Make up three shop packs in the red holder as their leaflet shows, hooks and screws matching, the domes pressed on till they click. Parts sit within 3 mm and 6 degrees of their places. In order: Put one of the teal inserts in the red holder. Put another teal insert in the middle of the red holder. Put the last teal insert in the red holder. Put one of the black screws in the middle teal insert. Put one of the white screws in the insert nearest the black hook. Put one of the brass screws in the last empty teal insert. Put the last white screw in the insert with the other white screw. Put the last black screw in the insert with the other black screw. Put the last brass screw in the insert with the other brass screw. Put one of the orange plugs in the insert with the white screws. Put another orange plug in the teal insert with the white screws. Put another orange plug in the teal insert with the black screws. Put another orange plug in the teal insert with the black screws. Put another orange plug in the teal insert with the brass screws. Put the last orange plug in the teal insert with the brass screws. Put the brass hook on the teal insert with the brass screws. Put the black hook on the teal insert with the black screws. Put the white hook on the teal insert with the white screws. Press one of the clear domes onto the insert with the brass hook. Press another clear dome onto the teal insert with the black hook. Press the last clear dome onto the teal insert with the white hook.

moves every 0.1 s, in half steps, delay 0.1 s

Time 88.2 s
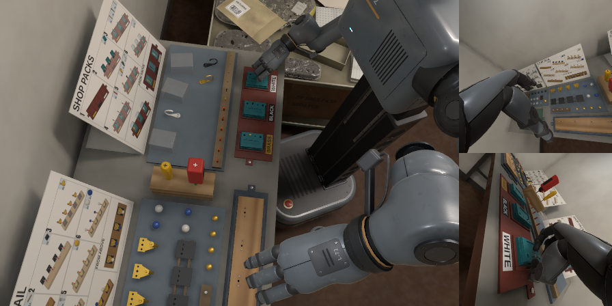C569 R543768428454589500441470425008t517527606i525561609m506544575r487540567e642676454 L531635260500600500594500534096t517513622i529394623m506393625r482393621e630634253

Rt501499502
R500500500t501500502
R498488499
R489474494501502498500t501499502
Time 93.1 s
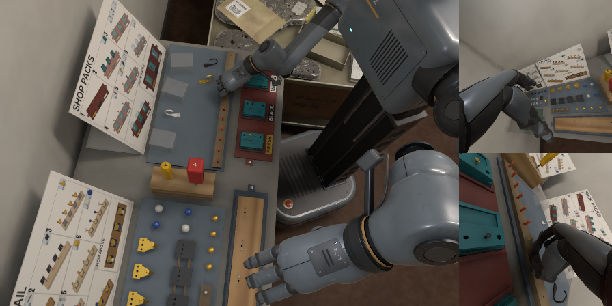C569 R512769411470593521419486443000t517537607i524551609m506544567r487541560e611694467 L531635259500600500594500534096t517513622i529394623m506393625r482393621e630634253

R516470491499496502500
R534470483499490504500i500498499
R558478470496484505500
R577486458495478509500t501502500i500497499
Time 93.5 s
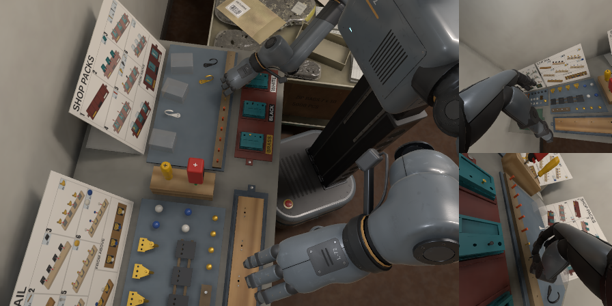C569 R519763407466593517423483438000t517537607i524551609m506544567r487542560e617690469 L531635260500600500594500534096t517513622i529394623m506393625r482393621e630634253

R583488454494476511500t501503499i500497498r500500499
R581490455495476509500i500496498m500500499r500500498
R565500464495480507500t501504498i500496497m500501498r500501498
R546510474496486505500t501505498i500495497m500500497r500501498
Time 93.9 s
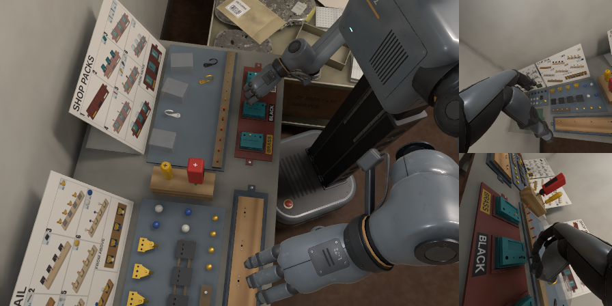C569 R536761398457590507436476427000t517537607i524551609m506544566r487542559e634683459 L531635260500600500594500534096t517513622i529394623m506393625r482393621e630634253

R526518486497492501500m500501498r500501498
R508518495m500500498
R501512498t501506498i499494497
R499506502
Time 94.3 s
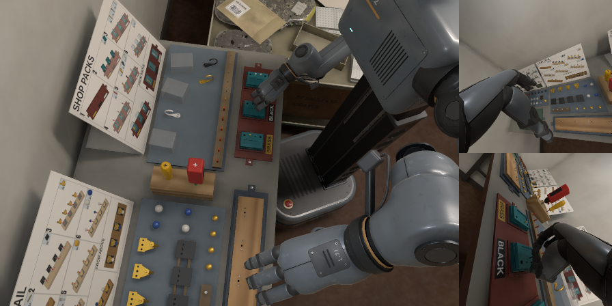C569 R539764396457590505439475425000t517538607i524551609m506545564r486543557e640682447 L531635259500600500594500534096t517513622i529394623m506393625r482393621e630634253

hold
hold
hold
hold
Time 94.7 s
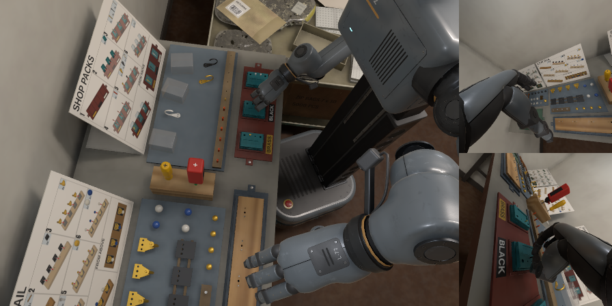C569 R539765396457590505439475425000t517538608i524551609m506545563r486543557e640682447 L531635259500600500594500534096t517513622i529394623m506393625r482393621e630634253

R500500500
hold
hold
R502502507492498504500e511496472
R502504511485496505500
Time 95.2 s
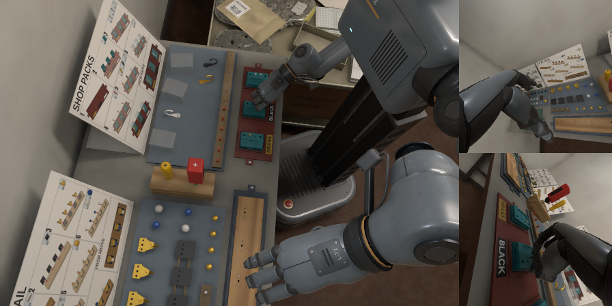C569 R539765396456590504439474425000t517538608i524551609m506545563r486543557e641682444 L531635260500600500594500534096t517513622i529394623m506393625r482393621e630634253

R501504509
R499504504
R499504502
R499504502e496502505
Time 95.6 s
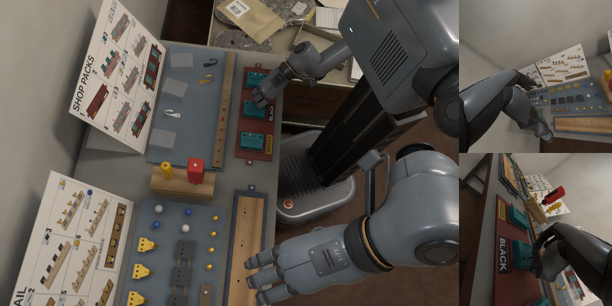C569 R539766397455589498441469426000t517538608i524551609m506545563r486543557e642682441 L531635259500600500594500534096t517513622i529394623m506393625r482393621e630634253

R500504500e495502507
hold
Ri500493495
R500502500
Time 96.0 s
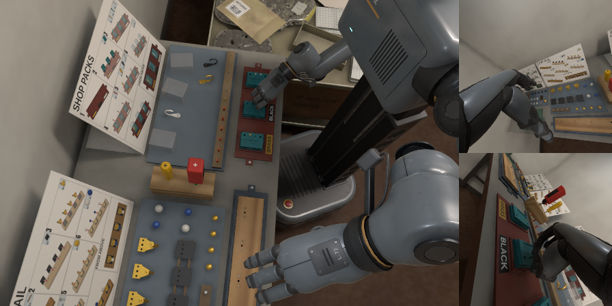C569 R539766397455589498441469426000t517538607i524551610m506545563r486543557e641682442 L531635260500600500594500534096t517513622i529394623m506393625r482393621e630634253

hold
hold
R501496498
R500492496
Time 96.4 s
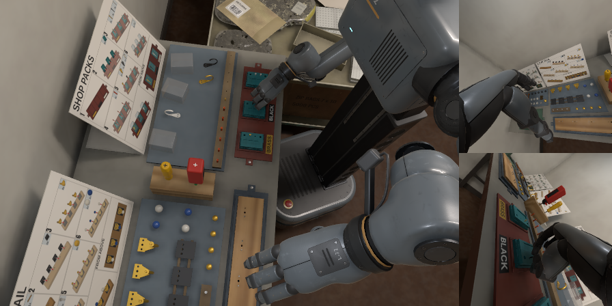C569 R539766397455589498441469426000t517538607i524551610m506545563r486543557e642682443 L531635260500600500594500534096t517513622i529394623m506393625r482393621e630634253

R498492495
R500494496
R500496496
hold
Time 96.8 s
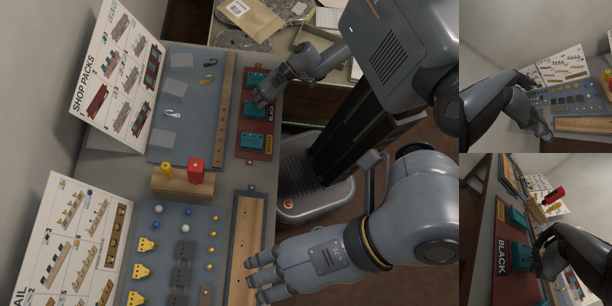C569 R539765396455589498441469426000t517538607i524551610m506545563r486543557e642682443 L531635260500600500594500534096t517513622i529394623m506393625r482393621e630634253

hold
hold
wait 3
R502502505503500499500
R503504510505500498500
